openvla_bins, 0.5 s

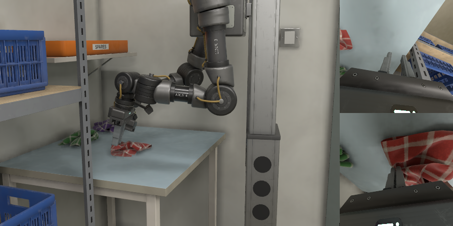R -234 131 1678, -33 94 -2, 93 33 -14, 2. L -182 95 1353, -22 95 23, -21 18 -96, 26. Base. Camera 1236, -1 -98 -18

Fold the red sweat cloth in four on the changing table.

127 129 129 128 128 128 7 126 128 130 128 133 129 83 128 128 128
